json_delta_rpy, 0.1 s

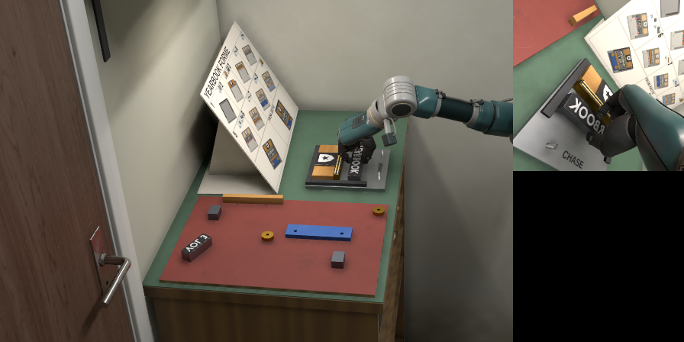R 430 -391 37, -5 -32 -95, 99 -13 -1, 11, tips 16 29 124, 15 64 125, 7 45 62, -10 43 56, -22 42 51. Base. Camera 475 1349 1096, 9 -85 -52, -99 -6 -9

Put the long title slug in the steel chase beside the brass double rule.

{"arm": {"position": {"x": 0.0, "y": 0.1, "z": -0.3}, "grip": 0.00}}
